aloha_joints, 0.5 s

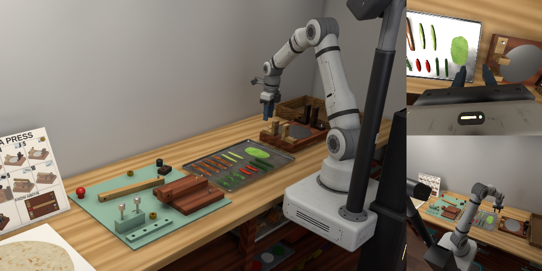R joints 22 29 102 0 49 145, 554 -196 166, 1 -1 -100, 24 -97 1, 38. Torso joints 560. Base. Camera -616 1355 890, 66 -64 -40, -69 -73 4
[0.376, 0.499, 1.784, -0.004, 0.847, 2.527, 0.35, 0.560, 0.000, 0.000, 0.000]

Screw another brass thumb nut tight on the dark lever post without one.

[0.100, 0.360, 1.963, -0.008, 0.813, 2.594, 0.35, 0.560, 0.000, 0.000, 0.000]
